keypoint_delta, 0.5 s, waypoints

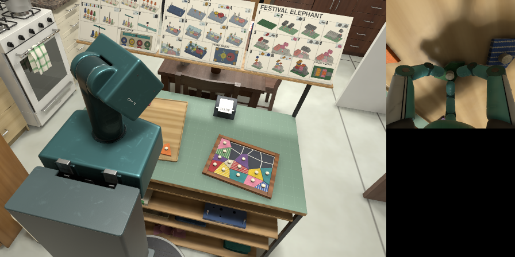R -360 946 923, 1 100 0, 86 0 51, 28, tips 0 -22 137, 19 11 136, -19 11 136. Base. Camera 965, 5 71 70, 100 -8 0

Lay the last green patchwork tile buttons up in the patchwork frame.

R500505501512500508487500493t500509500i493495500m507495500 B500500500
